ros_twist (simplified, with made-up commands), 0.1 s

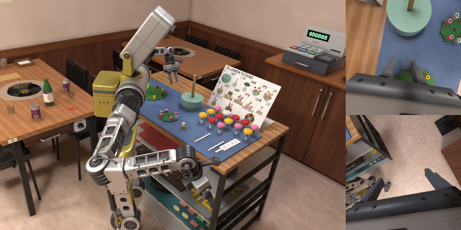R 363 -486 219, 37 21 -91, 49 -87 0, 110. L 242 646 134, 27 -26 -93, -71 -70 -1, 40. Base. Camera 221 -1285 1000, 1 86 -51, 100 3 7

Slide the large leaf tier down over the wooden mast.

right_twist: {linear: {x: 0.000, y: 0.000, z: 0.000}, angular: {x: 0.00, y: 0.00, z: 0.00}}
right_gripper: {position: 0.110}
left_twist: {linear: {x: -0.160, y: 0.144, z: -0.096}, angular: {x: 0.44, y: 0.42, z: -0.07}}
left_gripper: {position: 0.040}
cmd_vel: {linear: {x: 0.000, y: 0.000}, angular: {z: 0.00}}
